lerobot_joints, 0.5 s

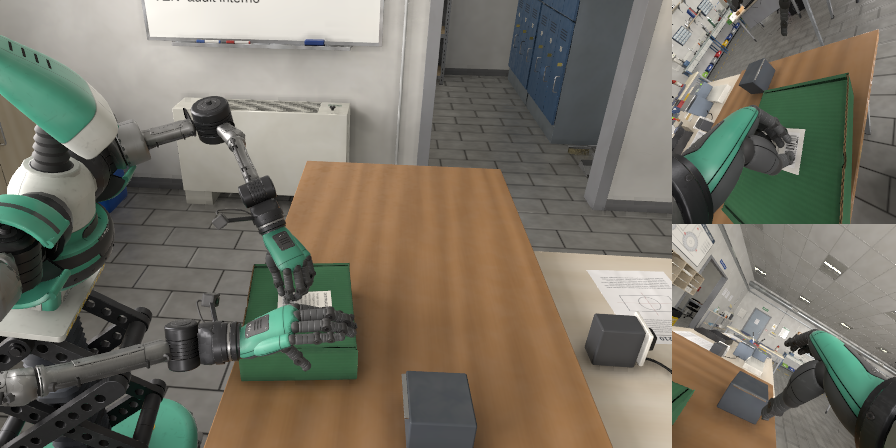R joints 90 93 -92 124 153 33 -63, 591 -344 994, 81 7 -58, 59 -5 81, 96, tips 15 -12 123, 21 106 124, 4 106 126, -13 107 122, -28 104 102. L joints 114 24 -104 99 84 -45 27, 518 -82 898, 1 0 -100, -59 81 -1, 12, tips 15 -33 124, 21 -60 125, 4 -60 125, -12 -61 121, -28 -63 109. Torso joints 180. Base. Camera 561 -1020 1597, 6 87 -49, 100 -6 1
{"right_j1.pos": 90.5, "right_j2.pos": 92.7, "right_j3.pos": -91.5, "right_j4.pos": 124.1, "right_j5.pos": 152.9, "right_j6.pos": 32.7, "right_j7.pos": -62.6, "right_grip.pos": 100, "right_thumb_x.pos": 14.9, "right_thumb_y.pos": -12.4, "right_thumb_z.pos": 122.9, "right_index_x.pos": 21.1, "right_index_y.pos": 105.9, "right_index_z.pos": 124.1, "right_middle_x.pos": 4.0, "right_middle_y.pos": 106.5, "right_middle_z.pos": 125.7, "right_ring_x.pos": -12.7, "right_ring_y.pos": 106.8, "right_ring_z.pos": 121.8, "right_little_x.pos": -28.2, "right_little_y.pos": 104.5, "right_little_z.pos": 102.2, "left_j1.pos": 114.4, "left_j2.pos": 23.7, "left_j3.pos": -103.7, "left_j4.pos": 98.8, "left_j5.pos": 83.6, "left_j6.pos": -45.4, "left_j7.pos": 26.6, "left_grip.pos": 13, "left_thumb_x.pos": 14.7, "left_thumb_y.pos": -33.1, "left_thumb_z.pos": 124.4, "left_index_x.pos": 21.0, "left_index_y.pos": -60.4, "left_index_z.pos": 125.1, "left_middle_x.pos": 4.3, "left_middle_y.pos": -60.4, "left_middle_z.pos": 125.1, "left_ring_x.pos": -12.0, "left_ring_y.pos": -61.5, "left_ring_z.pos": 121.3, "left_little_x.pos": -27.7, "left_little_y.pos": -63.4, "left_little_z.pos": 108.9, "t1.pos": 179.8, "forward.pos": 0.0, "left.pos": 0.0, "turn_left.pos": 0.0}

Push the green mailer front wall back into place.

{"right_j1.pos": 90.6, "right_j2.pos": 92.7, "right_j3.pos": -91.3, "right_j4.pos": 124.1, "right_j5.pos": 153.3, "right_j6.pos": 32.6, "right_j7.pos": -62.9, "right_grip.pos": 100, "right_thumb_x.pos": 14.9, "right_thumb_y.pos": -12.4, "right_thumb_z.pos": 123.1, "right_index_x.pos": 21.0, "right_index_y.pos": 105.2, "right_index_z.pos": 124.5, "right_middle_x.pos": 4.1, "right_middle_y.pos": 106.7, "right_middle_z.pos": 125.7, "right_ring_x.pos": -12.6, "right_ring_y.pos": 106.7, "right_ring_z.pos": 121.9, "right_little_x.pos": -27.6, "right_little_y.pos": 104.8, "right_little_z.pos": 102.2, "left_j1.pos": 114.4, "left_j2.pos": 23.1, "left_j3.pos": -105.7, "left_j4.pos": 99.0, "left_j5.pos": 81.5, "left_j6.pos": -43.8, "left_j7.pos": 29.3, "left_grip.pos": 13, "left_thumb_x.pos": 14.8, "left_thumb_y.pos": -33.0, "left_thumb_z.pos": 124.4, "left_index_x.pos": 21.0, "left_index_y.pos": -60.5, "left_index_z.pos": 125.9, "left_middle_x.pos": 4.3, "left_middle_y.pos": -60.6, "left_middle_z.pos": 125.2, "left_ring_x.pos": -12.0, "left_ring_y.pos": -61.4, "left_ring_z.pos": 121.3, "left_little_x.pos": -27.7, "left_little_y.pos": -63.3, "left_little_z.pos": 108.9, "t1.pos": 178.6, "forward.pos": 0.0, "left.pos": 0.0, "turn_left.pos": 0.0}
